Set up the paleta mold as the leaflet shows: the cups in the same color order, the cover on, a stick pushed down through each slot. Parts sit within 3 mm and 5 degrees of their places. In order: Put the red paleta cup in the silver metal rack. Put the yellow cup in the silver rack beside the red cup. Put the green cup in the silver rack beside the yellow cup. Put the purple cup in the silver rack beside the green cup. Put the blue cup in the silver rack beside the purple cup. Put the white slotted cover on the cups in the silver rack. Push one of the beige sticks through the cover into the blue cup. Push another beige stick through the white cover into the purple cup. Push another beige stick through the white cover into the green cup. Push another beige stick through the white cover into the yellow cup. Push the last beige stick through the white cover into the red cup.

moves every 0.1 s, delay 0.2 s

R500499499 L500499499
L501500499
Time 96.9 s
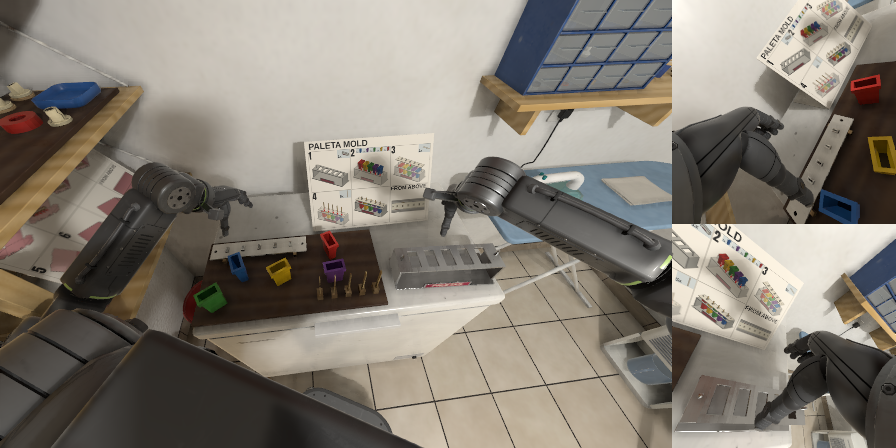C550 R565606342500600500534500594081t513490603i518589604m503589605r489590602l476588586e610566265 L440613348500600500466500406080t513510603i518411604m503410605r489410602l476412586e395598268 E520550

L505503500503500498500
R501500498 L511507501506500494500e504508491
L517513502511500489500e506512481
L523516501515499484500e507515472
L527517499519498481500e511518463
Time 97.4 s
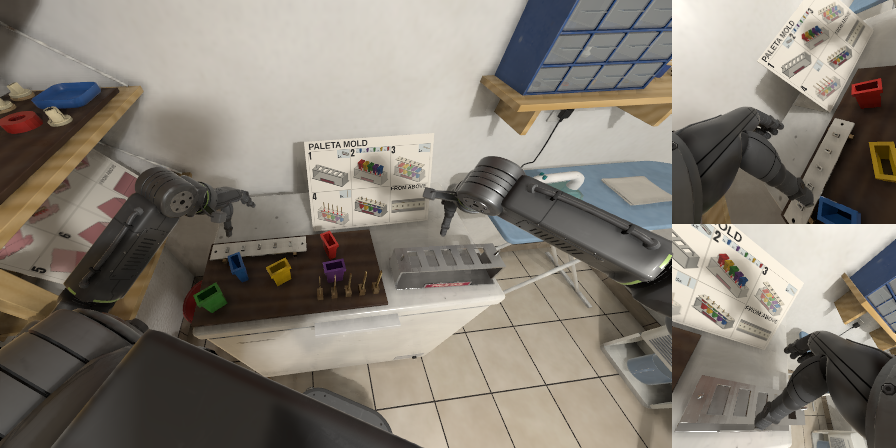C550 R565606342500600500534500594081t513490603i518589604m503589605r489590602l476588586e610565264 L444616349506600505466507406080t513510603i518411604m503410605r489410602l476412586e396600265 E520550

L528514495523497478500e514519455
L527509489526497476500e517518448
L523503482528496475500e519515442
L518496475529495475500e520510439
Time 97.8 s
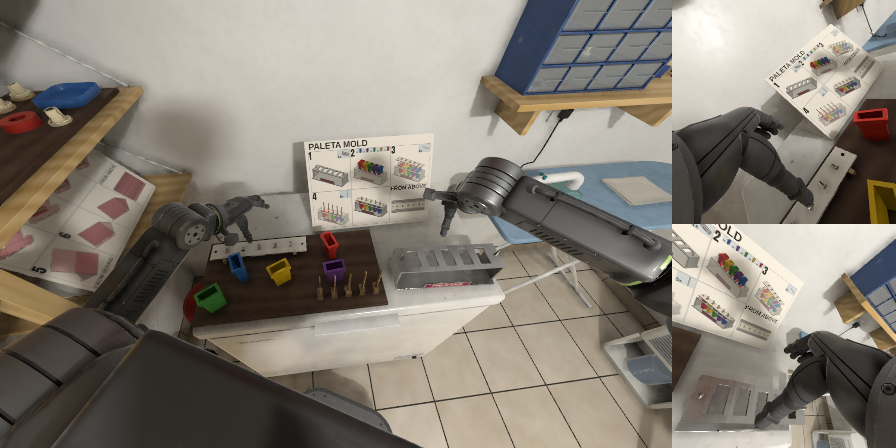C550 R565606342500600500534500594081t513490603i518589604m503589605r489590602l476588586e610566265 L454621349529591529474537411080t513510603i518411604m503410605r489410602l476412586e400606251 E520550

L512489469530494477500e521504439
L507484464529494479500e521499442
R500499499 L502481463526494482500
L499481465523494485500
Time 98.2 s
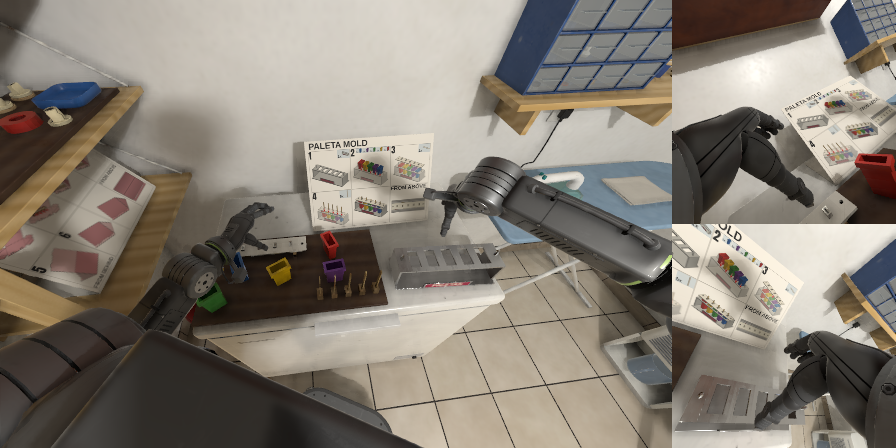C550 R565606342500600500534500594081t513490603i518589604m503589605r489590602l476588586e610566265 L459616340549561562496572431080t513510603i518411604m503410605r489410602l476412586e406609231 E520550

L498483470518495488500e515493466
L498487477513497492500e511494476
L499492486508499495500
L500496493504500498500
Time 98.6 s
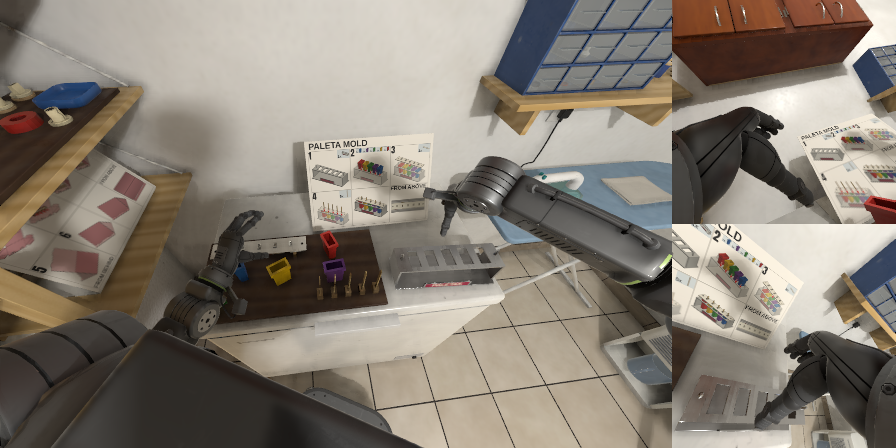C550 R565606342500600500534500594081t513490603i518589604m503589605r489590602l476588586e610566265 L459611331552542574509584446080t513510603i518411604m503410605r489410602l476412586e412606218 E520550

hold
hold
hold
hold
hold
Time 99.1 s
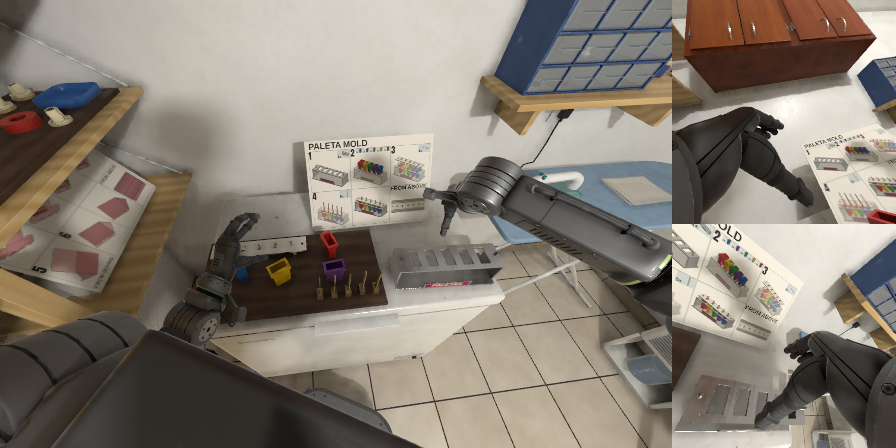C550 R565606342500600500534500594081t513490603i518589604m503589605r489590602l476588586e610566265 L459610330552539576511585449080t513510603i518411604m503410605r489410602l476412586e412606216 E520550

hold
L499499498
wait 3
L500499498
L500498495502500499500
L500493486507499497500
L498485472513497494500
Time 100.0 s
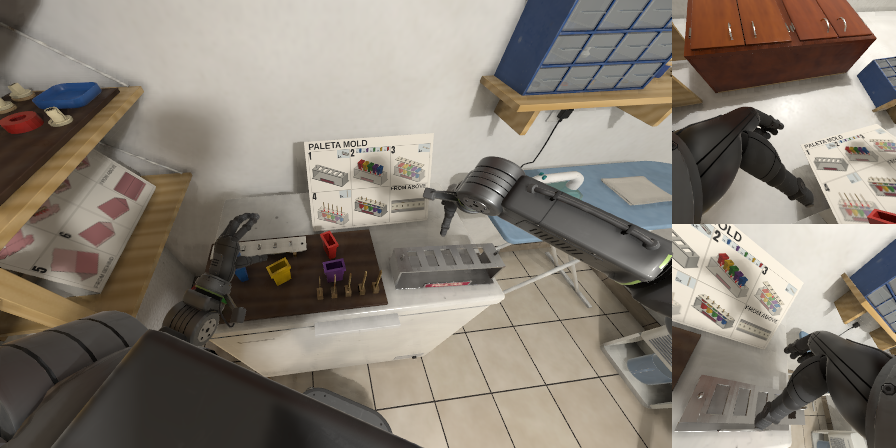C550 R565606342500600500534500594081t513490603i518589604m503589605r489590602l476588586e610566265 L458609329552539576511585449080t513510603i518411604m503410605r489410602l476412586e412605216 E520550

L497476457520496491500
L495469445525495490500e519479461
L494467441526495491500
L494471447523495492500
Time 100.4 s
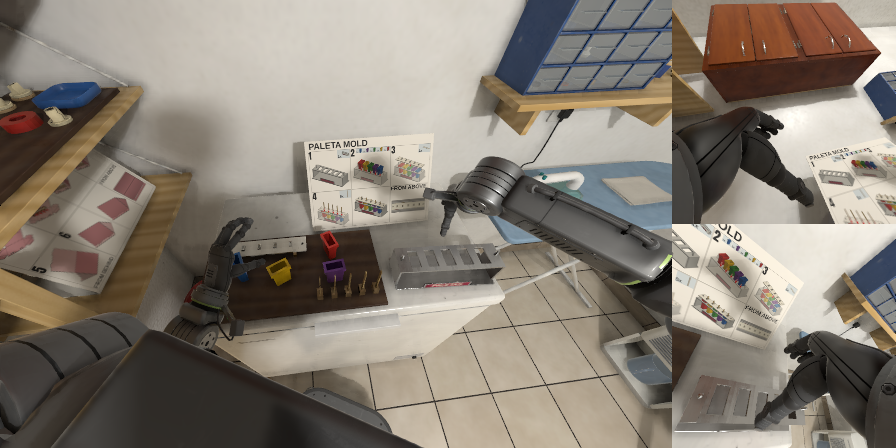C550 R565606342500600500534500594081t513490603i518589604m503589605r489590602l476588586e610566265 L458603320552522583519591464080t513510603i518411604m503410605r489410602l476412586e416600205 E520550

L496479461517497494500
L498489479
L499495492505500499500
hold
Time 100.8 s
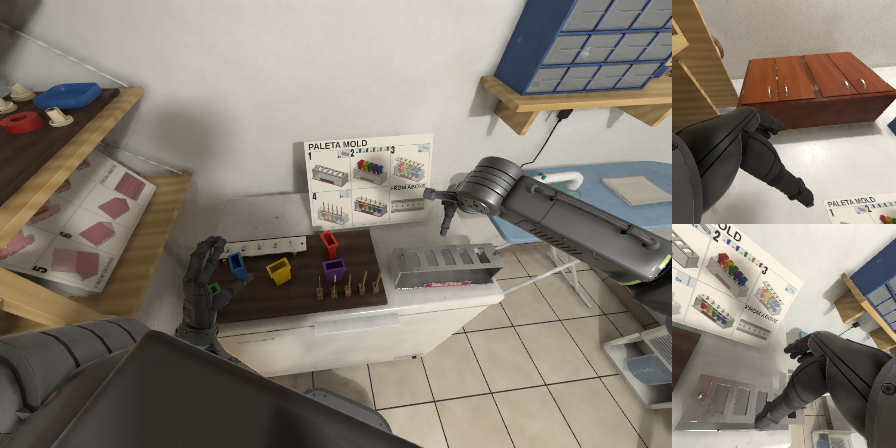C550 R565606343500600500534500594081t513490603i518589604m503589605r489590602l476588586e610566266 L455594304548497588528595488080t513510603i518411604m503410605r489410602l476412586e421594197 E520550

hold
hold
L500500498
B499501507
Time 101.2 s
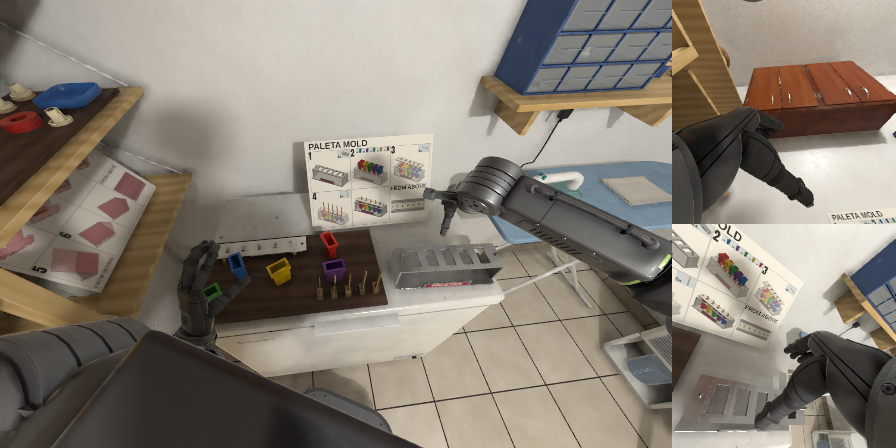C550 R565606342500600500534500594081t513490603i518589604m503589605r489590602l476588586e610566265 L455593303548494588528595490080t513510603i518411604m503410605r489410602l476412586e421594197 E520550

B498502521
B497504537
B496506552
B495507563
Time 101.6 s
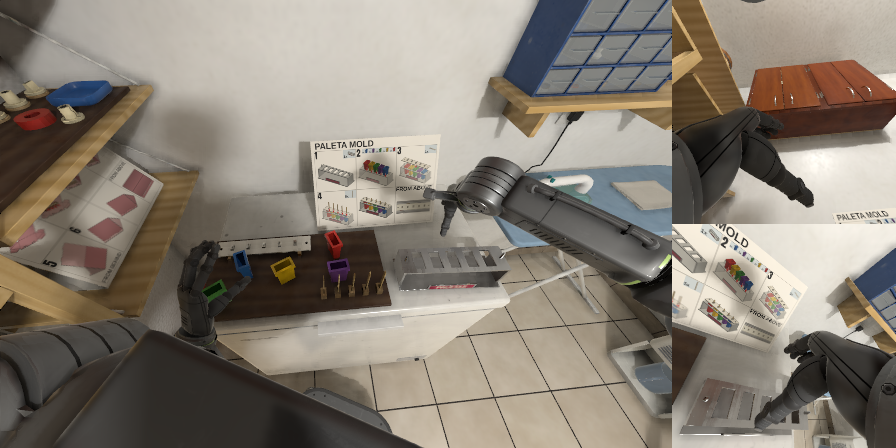C550 R565606342500600500534500594081t513490603i518589604m503589605r489590602l476588586e609566265 L455593303548495588528595490080t513510603i518411604m503410605r489410602l476412586e420594197 E520550

B495508571
B494508574
B494508573
B494508568
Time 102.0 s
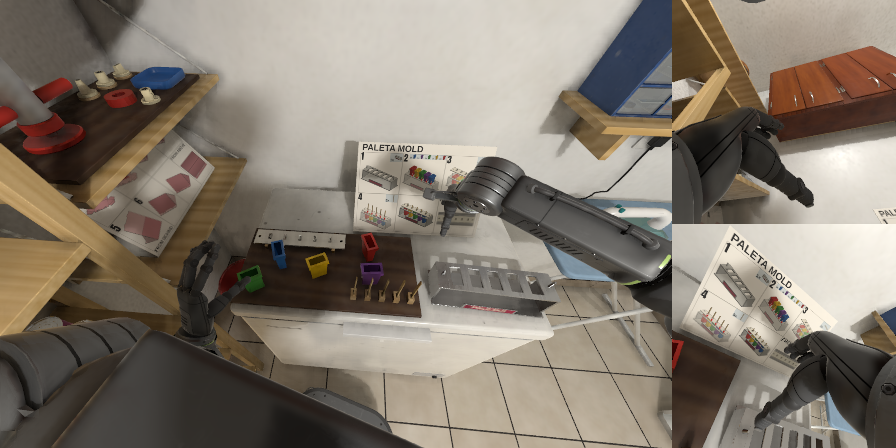C550 R565606342500600500534500594081t513490603i518589604m503589605r489590602l476588586e610566265 L455593302548495588529595490080t513510603i518411604m503410605r489410602l476412586e421594196 E520550

B495507560
B496506548
B498504533
B499502516
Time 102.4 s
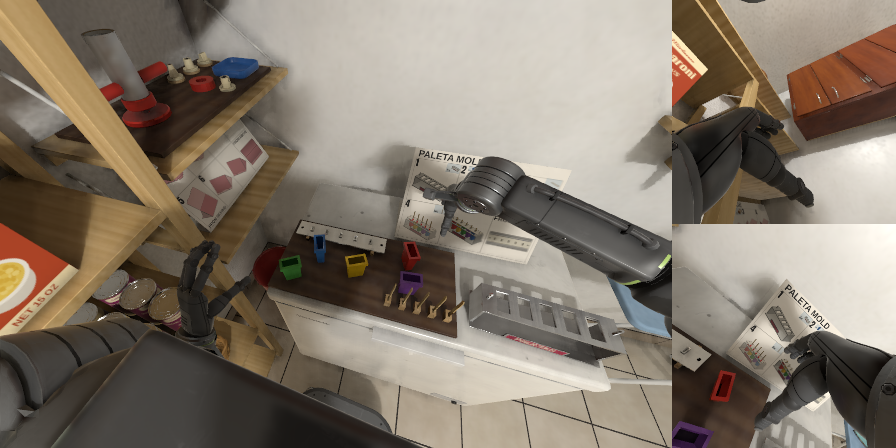C550 R565606342500600500534500594081t513490603i518589604m503589605r489590602l476588586e610566265 L456593303548494588529595490080t513510603i518411604m503410605r489410602l476412586e421594197 E520550

hold
hold
hold
hold
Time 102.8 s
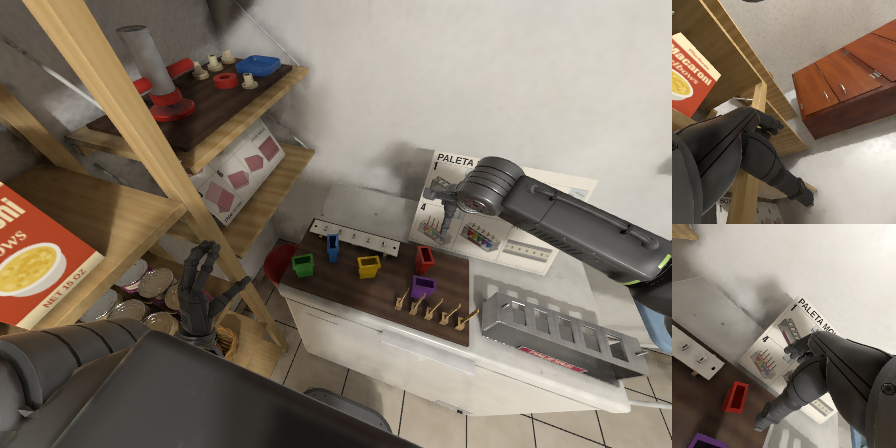C550 R565606342500600500534500594081t513490603i518589604m503589605r489590602l476588586e610566265 L455593303548495588528595490080t513510603i518411604m503410605r489410602l476412586e420594197 E520550

hold
E499500
E486500
E460500
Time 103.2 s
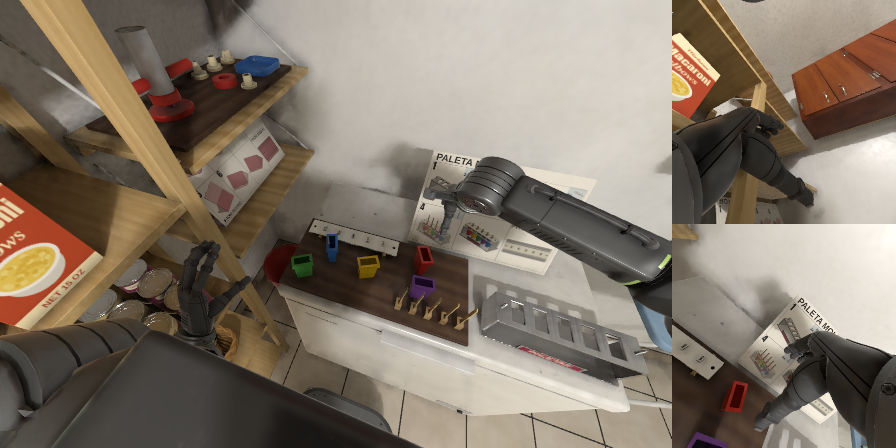C550 R565606342500600500534500594081t513490603i518589604m503589605r489590602l476588586e610566265 L455593303548495588529595490080t513510603i518411604m503410605r489410602l476412586e421594197 E520550

E431500
E416500
E424500
E450500
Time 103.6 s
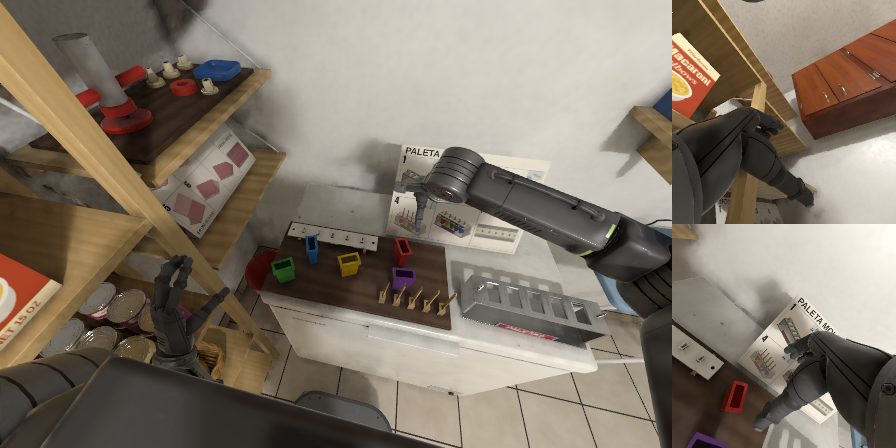C550 R534606355500600500508500600081t513490603i518589604m503589605r489590602l476588586e597566292 L438593288523495597530595498080t513510603i518411604m503410605r489410602l476412586e432594177 E504550

hold
hold
hold
hold
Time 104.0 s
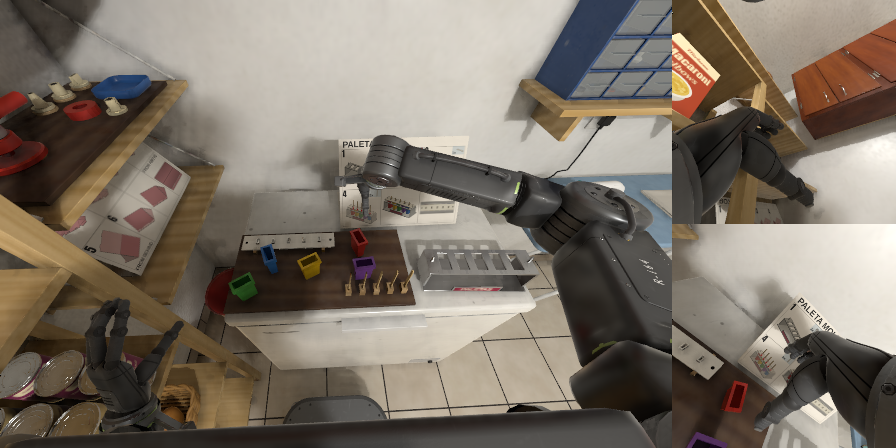C550 R517606358500600500496500600081t513490603i518589604m503589605r489590602l476588586e588566304 L431593280511495599530595502080t513510603i518411604m503410605r489410602l476412586e439594169 E497550

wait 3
Rr500497501
Ri501500500m501500500r500480500l501490505
Ri502500500r501451484l504464503
Rm502500500r502450462l506447484
Rr502470458l504459462
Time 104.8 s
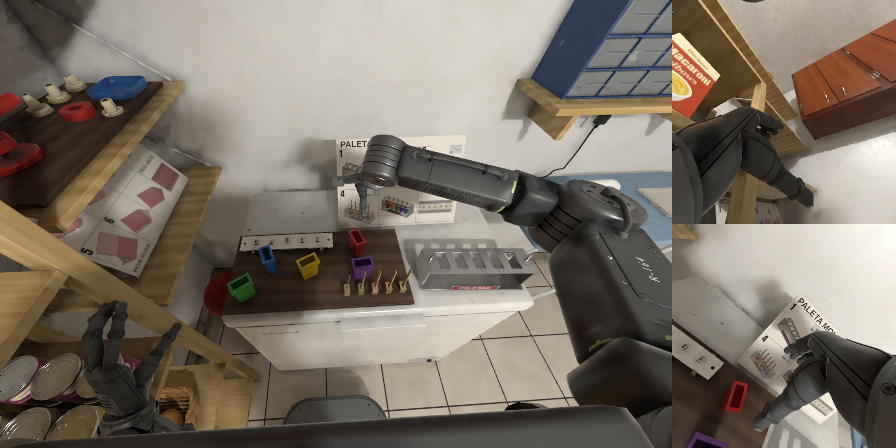C550 R517606358500600500495500600081t513490603i519589604m504589605r490563601l478572592e588566304 L431593280511495599530595502080t513510603i518411604m503410605r489410602l476412586e439594169 E497550

Rl501483464
Rl500500481
Rr500500495l501501494
R500501499500498500500t500504501i500493501m500496500l501501497
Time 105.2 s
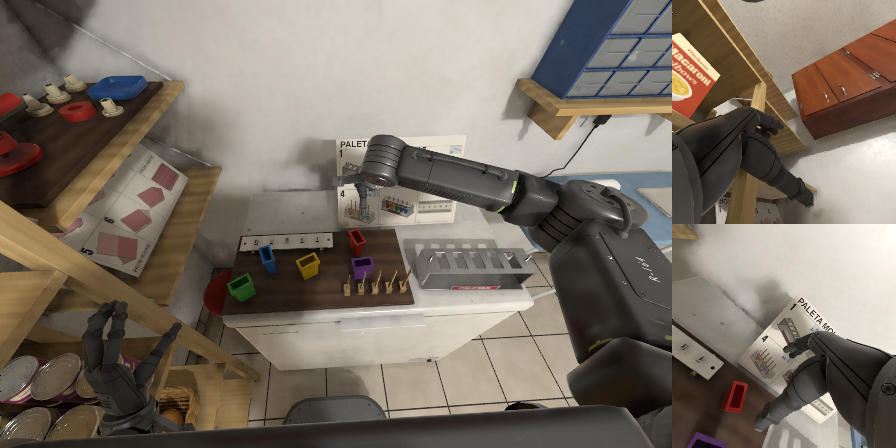C550 R517606358500600500495500600081t513489603i520589604m505589605r492533559l481532553e588566304 L431593280511495599530595502080t513510603i518411604m503410605r489410602l476412586e439594169 E497550

R500506499500493500500t500505501m500495500e505497498
R500512499500487500500m500495500e508494497
R500516499500482500500t500504501m500499500e511495495
R500517500501479501500t500511502i500495501m500496501r500501498l500500499
